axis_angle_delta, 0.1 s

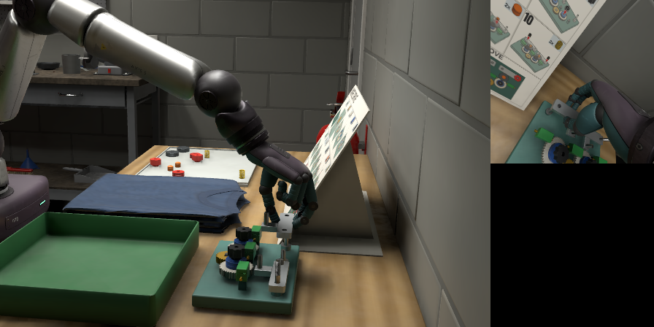R 700 -150 90, 1 -1 -100, 100 -3 1, 19, tips 15 29 124, 24 63 126, 6 63 125, -10 42 56, -22 42 51. Base. Camera 733 -1094 412, -11 97 -24, 99 11 2

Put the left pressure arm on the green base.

position: 0.0 0.0 -0.2; gripper: 0.4; thumb: 0.2 1.9 -0.6; index: -0.2 -1.1 -0.4; middle: -0.1 -0.9 -0.4; ring: 0.0 0.0 0.0; little: 0.1 -0.1 0.1
base: 0.0 0.0 0.0
